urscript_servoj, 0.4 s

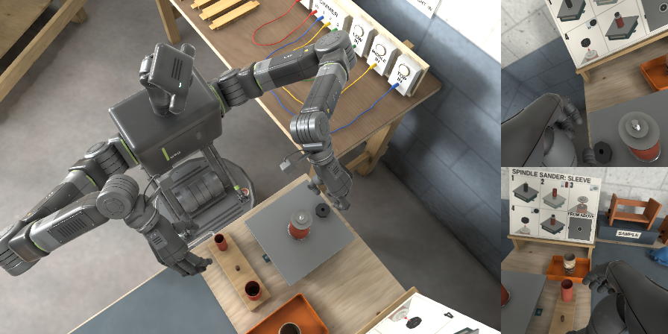R joints 137 51 -81 115 -87 82 -87, 454 -122 253, 12 48 -87, 97 -24 0, 74, tips 15 2 125, 21 91 126, 4 91 126, -13 92 121, -28 93 108. L joints 141 49 -102 105 89 -82 73, 522 204 184, 4 -14 -99, -97 -25 0, 23, tips 17 -21 106, 16 -74 108, 7 -44 74, -10 -40 65, -22 -39 59. Torso joints 180. Base. Camera 717 -112 1099, -38 21 -90, 57 82 -5
servoj([2.3899, 0.8899, -1.4212, 2.0024, -1.5120, 1.4300, -1.5224]) # right
rq_move(59) # right
set_thumb([0.015, 0.002, 0.125]) # right
set_index([0.021, 0.091, 0.126]) # right
set_middle([0.004, 0.091, 0.126]) # right
set_ring([-0.013, 0.092, 0.121]) # right
set_little([-0.028, 0.093, 0.108]) # right
servoj([2.4671, 0.8488, -1.7880, 1.8375, 1.5474, -1.4317, 1.2795]) # left
rq_move(194) # left
set_thumb([0.017, -0.021, 0.106]) # left
set_index([0.016, -0.074, 0.108]) # left
set_middle([0.007, -0.044, 0.074]) # left
set_ring([-0.010, -0.040, 0.065]) # left
set_little([-0.022, -0.039, 0.059]) # left
set_torso([0.180])
set_base([0.000, 0.000, 0.0000])

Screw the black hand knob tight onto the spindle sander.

servoj([2.3908, 0.8896, -1.4208, 2.0026, -1.5115, 1.4308, -1.5219]) # right
rq_move(58) # right
servoj([2.4264, 0.8207, -1.8874, 1.9163, 1.4449, -1.4421, 1.3351]) # left
rq_move(195) # left
set_thumb([0.016, -0.021, 0.106]) # left
set_ring([-0.010, -0.040, 0.066]) # left
set_little([-0.021, -0.039, 0.060]) # left
